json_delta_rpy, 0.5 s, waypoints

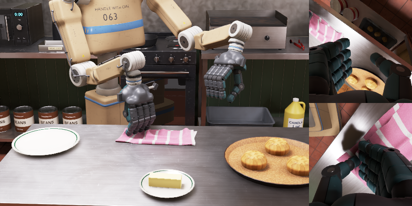R 483 -203 929, 4 0 -100, 100 -5 4, 0, tips 0 -14 181, 43 5 184, 14 5 184, -14 6 184, -43 5 184. L 655 119 1033, 7 -42 -91, 26 89 -39, 50, tips 0 40 180, 43 -36 183, 14 -36 183, -14 -36 183, -43 -36 183. Camera 1706 -1188 1592, -70 62 -34, 67 75 -1

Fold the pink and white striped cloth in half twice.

{"right": {"position": {"x": 12.3, "y": -7.3, "z": -1.4}, "rotation": {"roll": -0.2, "pitch": -0.3, "yaw": 3.6}, "thumb": {"thumb_x": 0.0, "thumb_y": 24.2, "thumb_z": -12.4}, "index": {"index_x": 0.0, "index_y": -10.7, "index_z": -4.9}, "middle": {"middle_x": 0.0, "middle_y": -10.7, "middle_z": -4.9}, "ring": {"ring_x": 0.0, "ring_y": -10.7, "ring_z": -4.9}, "little": {"little_x": 0.0, "little_y": -10.6, "little_z": -4.9}}, "left": {"position": {"x": -0.5, "y": 0.1, "z": 0.2}, "rotation": {"roll": -0.6, "pitch": 0.1, "yaw": -0.3}, "thumb": {"thumb_x": 0.0, "thumb_y": -0.4, "thumb_z": -0.3}, "index": {"index_x": 0.0, "index_y": 0.0, "index_z": 0.4}, "middle": {"middle_x": 0.0, "middle_y": 0.0, "middle_z": 0.4}, "ring": {"ring_x": 0.0, "ring_y": 0.0, "ring_z": 0.4}, "little": {"little_x": 0.0, "little_y": 0.0, "little_z": 0.4}}}
